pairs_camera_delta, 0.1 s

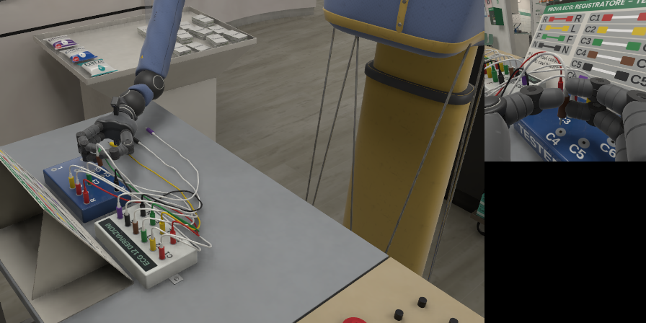R -354 -14 1358, -15 57 -81, -99 -11 11, 1, tips 0 -13 158, 15 9 160, -15 11 160. Base. Camera 836, 3 -84 -54

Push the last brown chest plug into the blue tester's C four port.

position x=+0 y=+1 z=+1 rotation rx=-1.0 ry=+0.5 rz=+0.5 grip=-1 thumb thumb_x=+0 thumb_y=+17 thumb_z=-11 index index_x=+0 index_y=-13 index_z=-8 middle middle_x=+0 middle_y=-14 middle_z=-8 | base forward=+0 left=+0 turn_left=+0.0
